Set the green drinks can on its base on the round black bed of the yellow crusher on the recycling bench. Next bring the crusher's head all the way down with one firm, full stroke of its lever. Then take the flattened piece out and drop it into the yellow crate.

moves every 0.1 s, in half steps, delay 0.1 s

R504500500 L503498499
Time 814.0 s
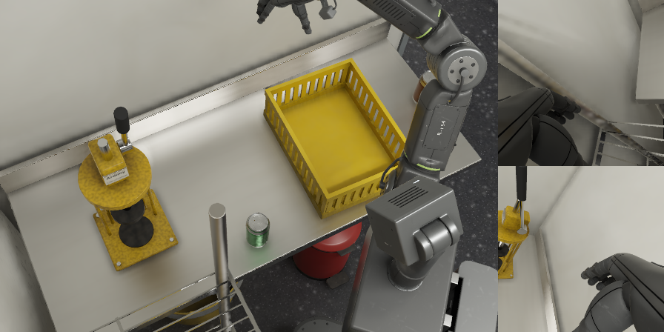C561 R526734461499600500405499531080t513490603i518589604m503590605r489590602l476588586e608729434 L429836290500600500595500469081t513510603i518411604m503410605r489410602l476412586e511806239

R502514497505492503500e513512514
R501538491517480507500e534530534
R496576484530462515500
R492612477543444522500 L503498502
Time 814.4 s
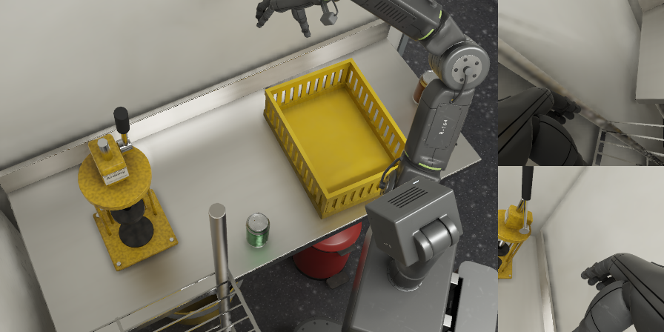C561 R525739460496600508403494522080t513490603i518589604m503590605r489590602l476588586e613733438 L429836290501600500595499469081t513510603i518411604m503410605r489410602l476412586e511806239

R485640470553430528500
R474656464560424532500e564622588
R463662460561422535500e541632589
R452664456558424536500e518638584
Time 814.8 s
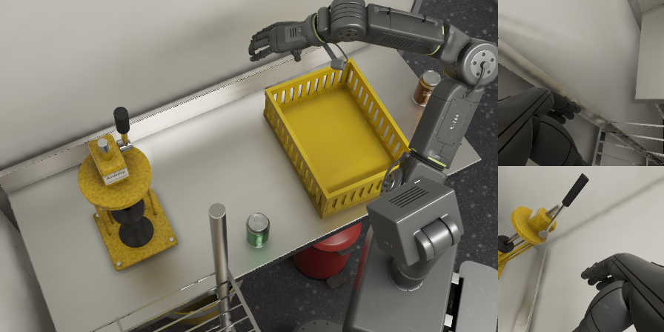C561 R520763457471590533405478478080t513490603i518589604m503590605r489590602l476588586e625752452 L429836290500600500595500469081t513510603i518411604m503410605r489410602l476412586e511806240

R445662452554428534500e497634577
R439658450552432535500e480620562
R437656449550436534500
R439654450546442532500
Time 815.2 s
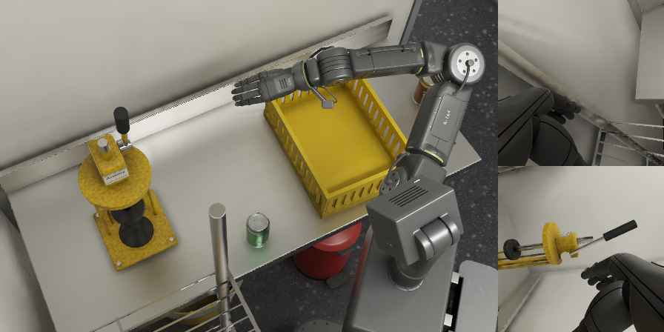C561 R509789450440569540428475436080t513490603i518589604m503590605r489590602l476588586e623772463 L429836290501600500595499469081t513510603i518411604m503410605r489410602l476412586e511806240

R442656448545448531500
R448658447541454529500
R458658441539460528500
R471658435536466526500
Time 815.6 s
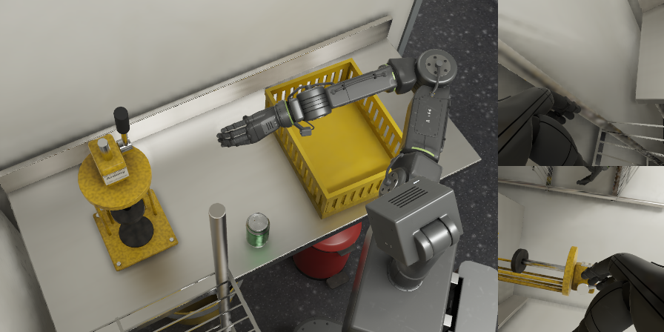C561 R497818440418546534455485412080t513490603i518589604m503590605r489590602l476588586e614790470 L429836290500600500595500469081t513510603i518411604m503410605r489410602l476412586e511806239

R490658425534474522500
R512656416532484516500e480644486
R535648412528496512500
R557636413525506508500
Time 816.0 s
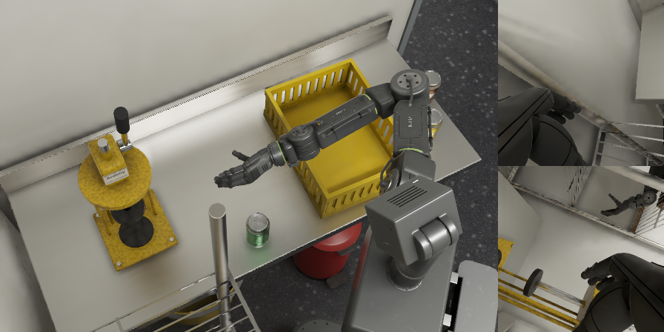C561 R497841428411533533464495407080t513490603i518589604m503590605r489590602l476588586e610813469 L429836290501600500595499469081t513510603i518411604m503410605r489410602l476412586e511806239

R577626415521516503500
R591616414518522497500
R603608414514528492500
R610600414512530488500
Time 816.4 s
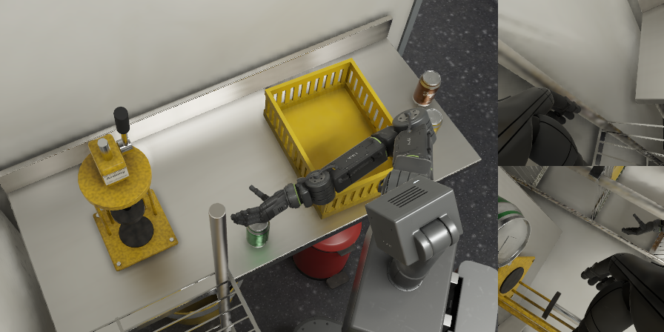C561 R513864412417529547452507412080t513490603i518589604m503590605r489590602l476588586e620837455 L429836290501600500595499469081t513510603i518411604m503410605r489410602l476412586e511806239

R613594418510532487500
R610590423509532484500
R588588440508528486500
R557590466506522490500
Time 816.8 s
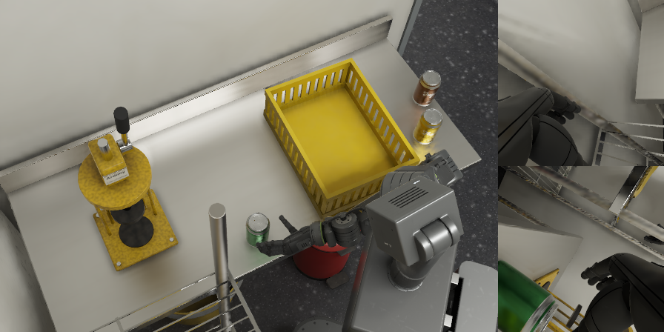C561 R531879401429533562439515422080t513490603i518589604m503590605r489590602l476588586e637848431 L429836290500600500595500469081t513510603i518411604m503410605r489410602l476412586e511806240

R523582488504514493500
R501568505
R493544512
R494522510
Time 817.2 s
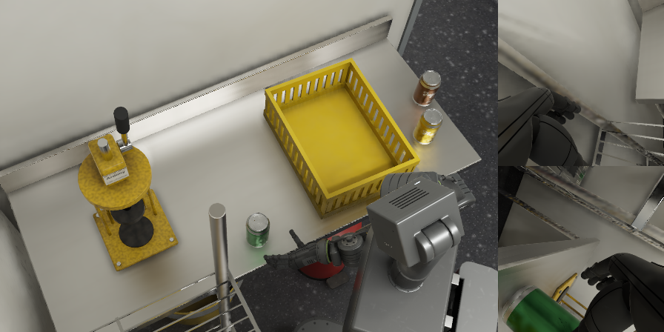C561 R531890401432533566436518425080t513490603i518589604m503590605r489590602l476588586e640852421 L429836290501600500595499469081t513510603i518411604m503410605r489410602l476412586e511806240

hold
hold
hold
hold
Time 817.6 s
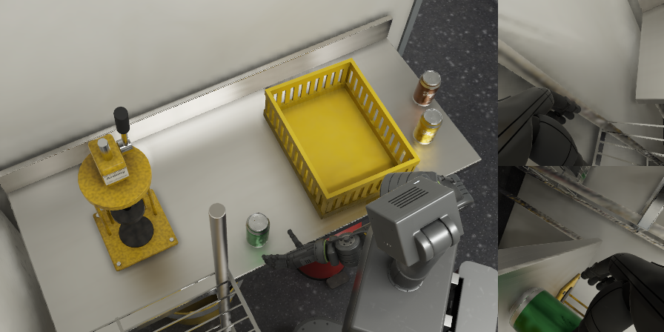C561 R531890401432533566436518425080t513490603i518589604m503590605r489590602l476588586e640852422 L429836290500600500595500469081t513510603i518411604m503410605r489410602l476412586e511806240

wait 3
R504498500
hold
hold
R503500502
Re495498509
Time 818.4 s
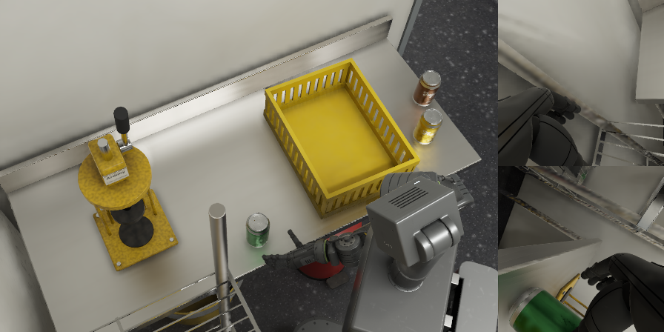C561 R531890401432534566436518425080t513490603i518589604m503590605r489590602l476588586e640852422 L429836290501600500595500469081t513510603i518411604m503410605r489410602l476412586e511806240

hold
R498500503
R486506515
R473512526
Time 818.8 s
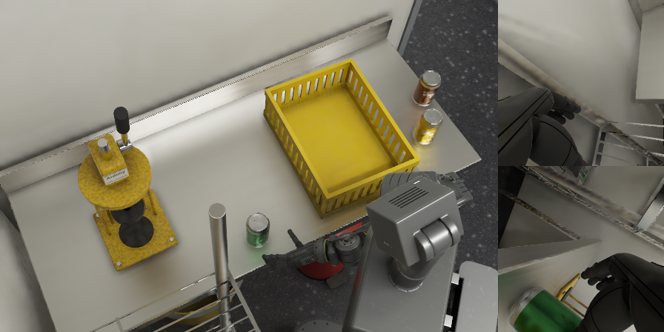C561 R531891402432534566436518425080t513490603i518589604m503590605r489590602l476588586e639852423 L429836290500600500595500469081t513510603i518411604m503410605r489410602l476412586e511806240

R459516539
R451520545
R450516547
R454514543
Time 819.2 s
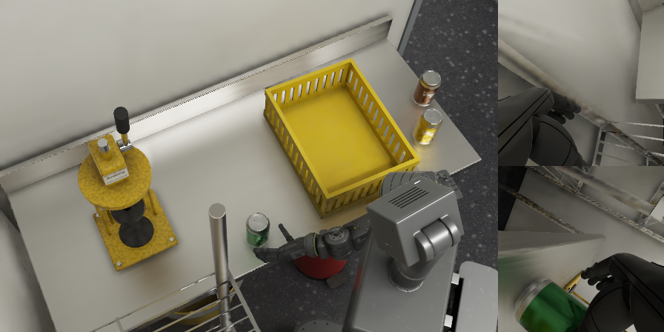C561 R522894410432533566436518425080t513490603i518589604m503590605r489590602l476588586e632854427 L429836290501600500595500469081t513510603i518411604m503410605r489410602l476412586e511806240

R464508534
R473506526
R484502516
hold
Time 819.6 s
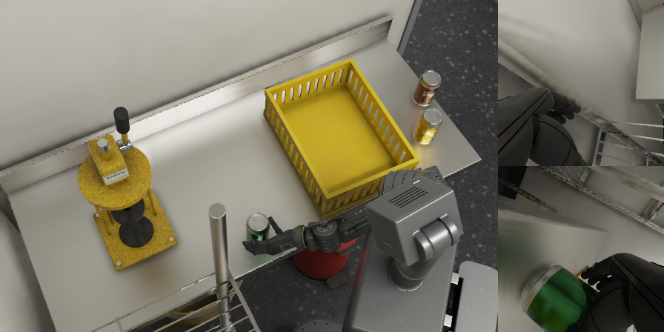C561 R517895414432533566436517425080t513490603i518589604m503590605r489590602l476588586e627855430 L429836290500600500595500469081t513510603i518411604m503410605r489410602l476412586e511806240

hold
Rt500503501i500497501m500497500r500497500l500498501
Rt500509501i500491501m500491500r500491500l500494503
Rt500512501i500488501m500488500r500488500l500492504
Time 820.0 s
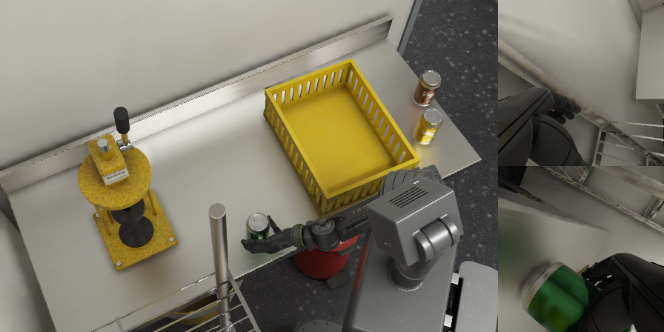C561 R517895414432534566436517425080t513493604i518585605m503586605r490586602l476585587e627855431 L429836290500600500595500469081t513510603i518411604m503410605r489410602l476412586e511806240

Rt500512500i500488500m500488500r500488500
Rt500504500i500499500m500499500r500495500l501495502
Rt500504501i500499500m500501500r500497500l501496502
Rt500509501i500496501m500501500
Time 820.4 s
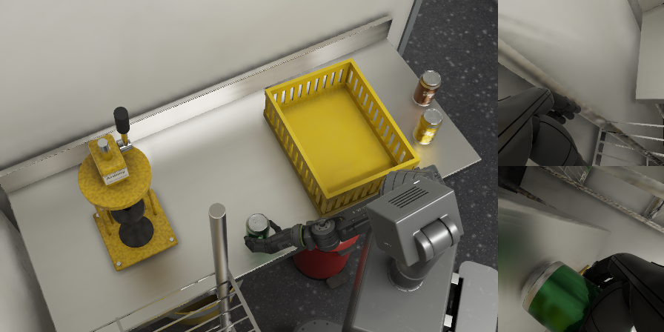C561 R517895414432534566436517425065t513501605i518579605m503579605r490576602l477578590e627855431 L429836290500600500595500469081t513510603i518411604m503410605r489410602l476412586e511806240

Rt501511501i500494501m500498500l500498501
Ri500494501r500499500
Ri500492500m500497500r500498500l500498501
Ri500491500m500497500
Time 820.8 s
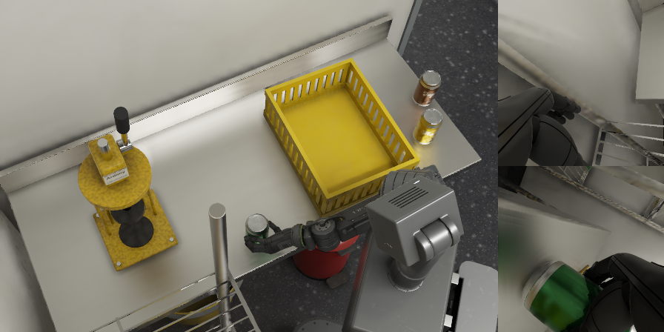C561 R517895414432534566436517425062t513504605i518579606m503578605r490575602l477576591e627855431 L429836290500600500595500469081t513510603i518411604m503410605r489410602l476412586e511806240

Rt501509500
Rt500510500r500498500
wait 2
R505486499
R506466497498498499500
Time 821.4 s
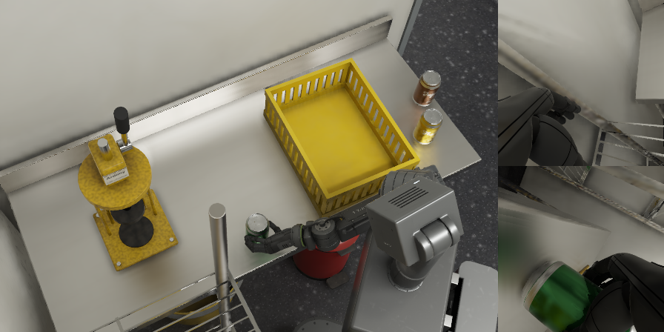C561 R517895414432534566436517425061t513503605i518578605m503577605r490574602l477575592e627855431 L429836290501600500595500469081t513510603i518411604m503410605r489410602l476412586e511806240

R500440493494492503500
R485422489485482505500
R460414489472468512500
R433412489460452516500
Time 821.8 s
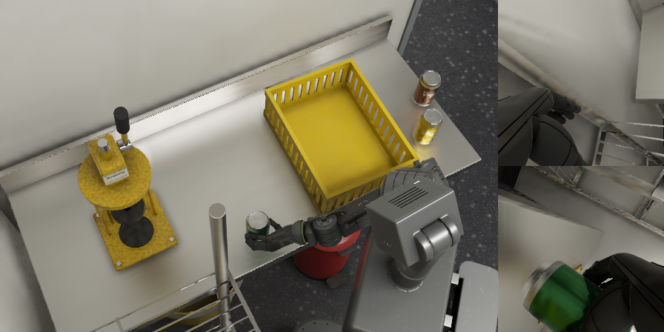C561 R515885412428536560440513421061t513503605i518578605m503577605r490574602l477575592e624850440 L429836290500600500595500469081t513510603i518411604m503410605r489410602l476412586e511806240

R404420490455442518500
R380430491454438515500
R364454495465448508500
R355482499482464499500
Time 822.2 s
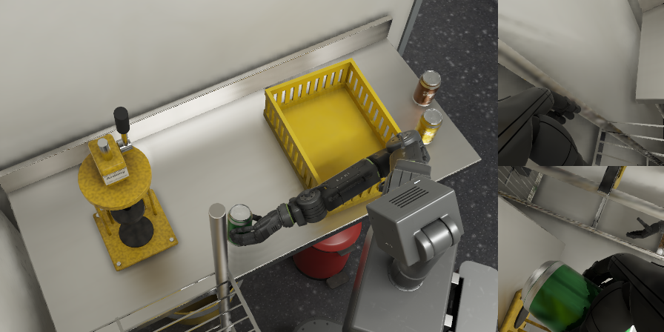C561 R496873408410539521471485405061t513503605i518578605m503577605r490574602l477575592e605841456 L429836290500600500595500469081t513510603i518411604m503410605r489410602l476412586e511806240

R352512495502488492500
R352536488520510489500
R356550477533530487500
R365554466541546489500e358552406
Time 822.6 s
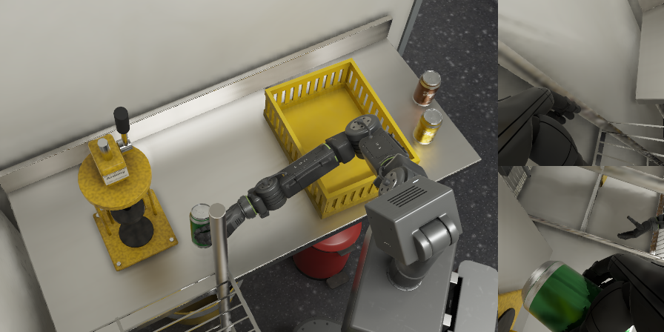C561 R474876408412542520473489404061t513503605i518578605m503577605r490574602l477575592e578840455 L429836290500600500595500469081t513510603i518411604m503410605r489410602l476412586e511806239

R381550461540552491500
R402540462535552495500
R427530467529544498500
R449522473522536499500
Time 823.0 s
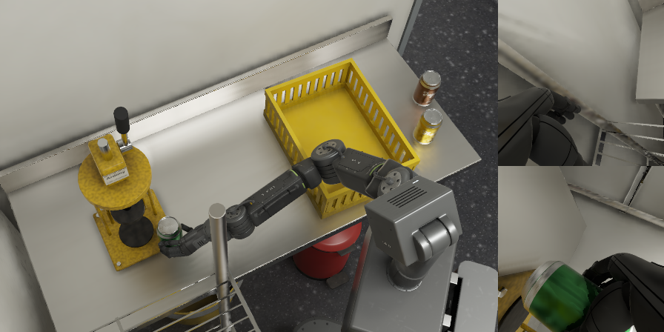C561 R454884403424538552448511415061t513503605i518578605m503577605r490574602l477575592e560849436 L429836290500600500595500469081t513510603i518411604m503410605r489410602l476412586e511806239

R471514483514524499500
R486506492
hold
hold
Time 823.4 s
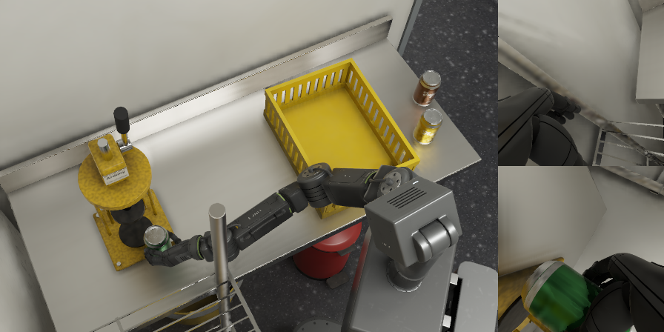C561 R449886401432534565437517424061t513503605i518578605m503577605r490574602l477575592e556852428 L429836290500600500595500469081t513510603i518411604m503410605r489410602l476412586e511806239

hold
R503498499
hold
hold
hold
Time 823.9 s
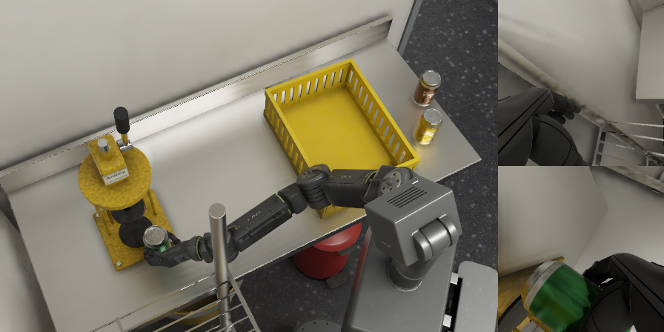C561 R449886401432534565437518424061t513503605i518578605m503577605r490574602l477575592e556852428 L429836290501600500595500469081t513510603i518411604m503410605r489410602l476412586e511806239

R504498500
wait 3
R486498515
R470500531
R451500548
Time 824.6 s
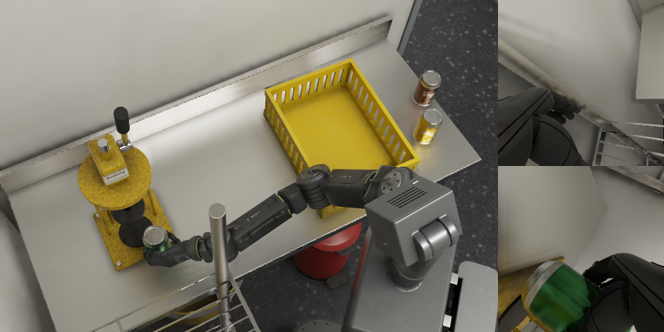C561 R447886402432534565437518424061t513503605i518578605m503577605r490574602l477575592e555851428 L429836290500600500595500469081t513510603i518411604m503410605r489410602l476412586e511806239

R442502556
R438502559
R440502555
R449502549
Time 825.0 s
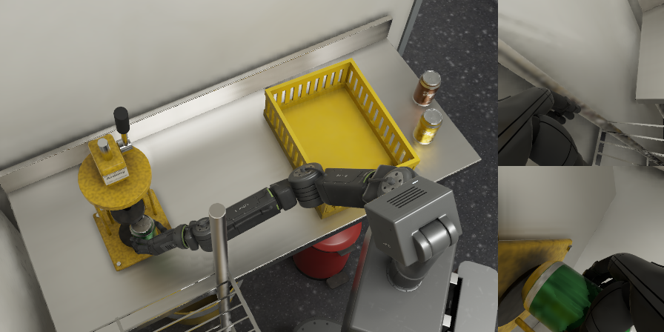C561 R437887412432534565437518424061t513503605i518578605m503577605r490574602l477575592e548847426 L429836290500600500595500469081t513510603i518411604m503410605r489410602l476412586e511806239

R458504540
R472508528t501510500i499491501
R485514517t501508500i499494501
Rt500503500i500498500m500499500r500499500
